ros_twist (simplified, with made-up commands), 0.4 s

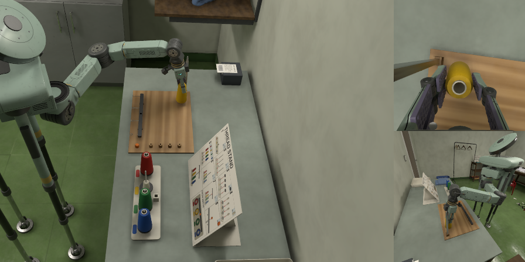R 839 79 924, 20 -4 -98, -22 -98 0, 43. Base. Camera 230 -1210 2187, 33 58 -74, 91 -41 8

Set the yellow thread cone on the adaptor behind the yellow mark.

twist: {linear: {x: -0.103, y: -0.135, z: 0.104}, angular: {x: 0.00, y: 0.00, z: -0.02}}
gripper: {position: 0.035}
cmd_vel: {linear: {x: 0.000, y: 0.000}, angular: {z: 0.000}}
